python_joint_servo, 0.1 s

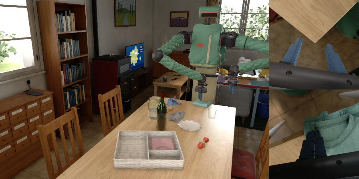R joints 78 14 -129 124 53 -65 -48, 381 44 41, 0 0 -100, 17 99 0, 4. L joints 56 76 -89 139 59 -76 7, 435 331 173, 0 0 -100, -87 -50 0, 50. Torso joints 840. Base. Camera 2613 394 811, -86 -42 -30, -44 90 0
right.servo_j([1.360, 0.252, -2.249, 2.166, 0.931, -1.130, -0.835])
right.gripper.move(0.004)
left.servo_j([0.972, 1.321, -1.550, 2.427, 1.033, -1.326, 0.128])
left.gripper.move(0.050)
torso.move(0.840)
base.move(0.000, 0.000, 0.000)

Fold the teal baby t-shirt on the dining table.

right.servo_j([1.366, 0.239, -2.266, 2.168, 0.925, -1.118, -0.887])
right.gripper.move(0.006)
